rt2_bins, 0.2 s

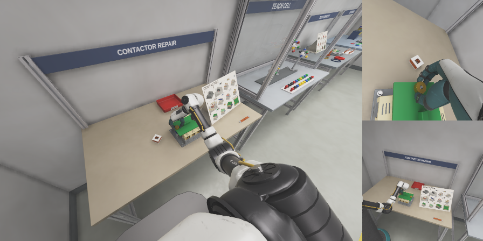R 513 -292 117, 0 0 -100, 49 87 0, 22, tips 15 29 124, 24 66 125, 7 66 125, -10 43 56, -22 41 51. Base. Head -32 46. Camera 62 -46 709, 59 -36 -72, -52 -85 0

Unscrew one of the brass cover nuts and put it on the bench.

0 126 128 128 128 128 45 184 128 126 128 128 130 128 128 130 128 128 128 128 128 128 128 128 128 128 128 128
